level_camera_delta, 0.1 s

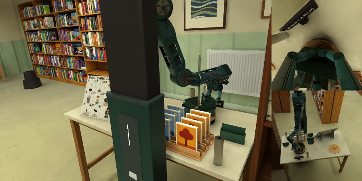R 426 504 1163, -17 97 18, -14 16 -98, 17, tips 0 -14 149, 11 6 150, -20 12 153. Base. Camera 1333, -3 32 95, 100 8 0

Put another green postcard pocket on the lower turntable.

R499503500500500500485t500507497i487492492m521488489 B500500500
